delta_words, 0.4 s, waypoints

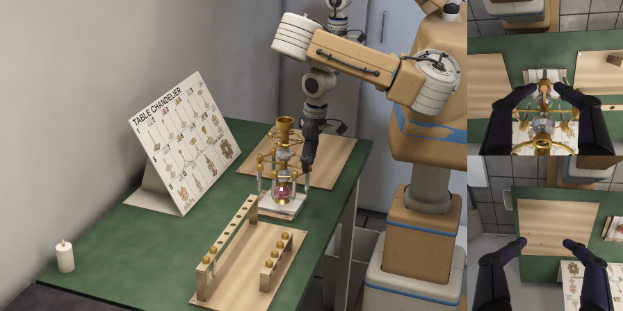R 309 671 1863, 0 100 0, -36 0 -93, 60, tips 0 -39 146, 0 38 147. L 198 791 1501, -6 100 4, -37 2 -93, 27, tips 0 22 146, 0 -22 146. Base. Camera 934, 0 45 89, 100 0 0

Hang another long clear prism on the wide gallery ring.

R right 0 tipaway 0 open 1t500499500i500500500 L right 7 up 36 near 20 ccw 2 close 1t500500501i500500500
